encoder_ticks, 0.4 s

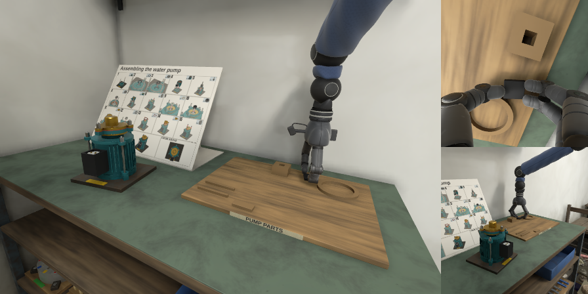R joints 76 52 -106 63 -61 3 105, 812 -642 20, 1 -1 -100, 100 -4 1, 32, tips 0 -29 159, 15 26 160, -15 26 160. Torso joints 900. Base. Camera 141 -498 303, 93 20 -30, 22 -97 4
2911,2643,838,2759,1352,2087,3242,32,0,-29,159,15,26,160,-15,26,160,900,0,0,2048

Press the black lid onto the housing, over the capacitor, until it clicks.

2924,2653,844,2776,1336,2082,3246,17,0,-25,157,15,24,159,-15,23,159,900,0,0,2048
